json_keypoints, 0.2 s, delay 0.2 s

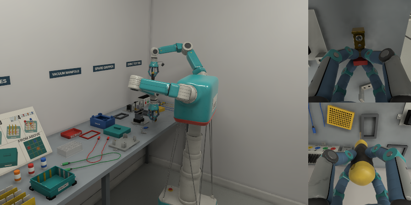R 471 -257 1213, 1 0 -100, 75 66 1, 23, tips 0 -15 123, 20 0 122, 0 21 122, -18 0 122. L 329 48 920, -1 -3 -100, -83 -56 2, 12, tips 0 12 123, 11 0 122, 0 -13 123, -13 0 123. Base. Camera -329 1670 1549, 36 -89 -27, -92 -39 4
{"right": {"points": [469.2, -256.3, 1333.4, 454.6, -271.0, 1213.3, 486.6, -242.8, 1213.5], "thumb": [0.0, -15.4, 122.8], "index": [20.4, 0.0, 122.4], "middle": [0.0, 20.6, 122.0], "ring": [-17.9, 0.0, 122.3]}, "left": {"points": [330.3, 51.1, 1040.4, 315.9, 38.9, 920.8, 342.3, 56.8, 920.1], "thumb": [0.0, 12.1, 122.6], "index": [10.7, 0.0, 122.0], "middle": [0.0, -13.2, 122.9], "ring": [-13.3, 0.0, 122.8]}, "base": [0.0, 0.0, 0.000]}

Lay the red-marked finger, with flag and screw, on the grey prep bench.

{"right": {"points": [469.2, -256.4, 1332.3, 460.2, -266.1, 1212.2, 480.8, -248.0, 1212.3], "thumb": [2.0, 14.7, 101.8], "index": [-22.6, 0.0, 82.4], "middle": [6.0, -20.4, 88.0], "ring": [17.1, 0.0, 94.3]}, "left": {"points": [330.8, 51.2, 1012.5, 321.5, 42.3, 892.8, 338.1, 53.5, 892.4], "thumb": [-1.0, 0.0, 115.8], "index": [0.6, 0.0, 116.2], "middle": [-4.0, 2.8, 113.9], "ring": [3.5, 0.0, 113.0]}}
